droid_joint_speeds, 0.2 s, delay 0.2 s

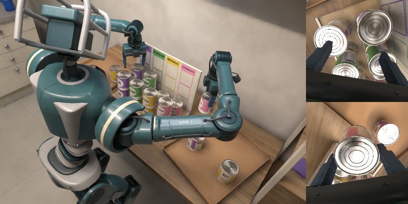R joints 101 52 -90 89 -83 99 -91, 500 -298 235, 0 0 -100, -78 -62 0, 73. L joints 101 34 -89 103 -82 98 -51, 442 126 233, 4 7 -100, 86 -51 0, 87. Torso joints 380. Base. Camera -258 -561 914, 57 44 -70, 66 -75 7

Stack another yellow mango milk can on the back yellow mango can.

[0.06, -0.38, 0.08, 0.04, 0.11, 0.06, -0.60, 0.42, -0.17, 0.58, -0.08, -0.02, -0.32, -0.12, -0.77, 0.21, -0.003, 0.000, 0.000, 0.00]
